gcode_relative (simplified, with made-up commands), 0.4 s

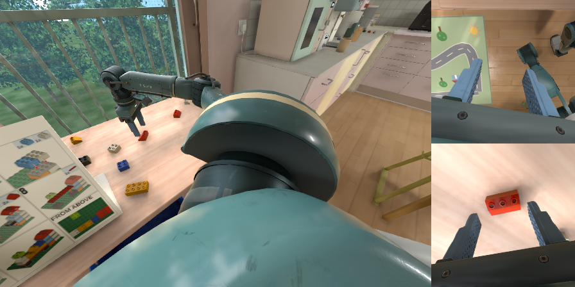R 519 -427 51, -1 0 -100, -38 93 0, 62. L 392 186 221, 0 0 -100, -66 -75 -1, 54. Base. Head -71 45. Camera 56 -77 439, 23 -67 -71, -95 -32 0

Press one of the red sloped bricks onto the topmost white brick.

T1 G91 G1 X-0.7 Y-0.2 Z-7.0
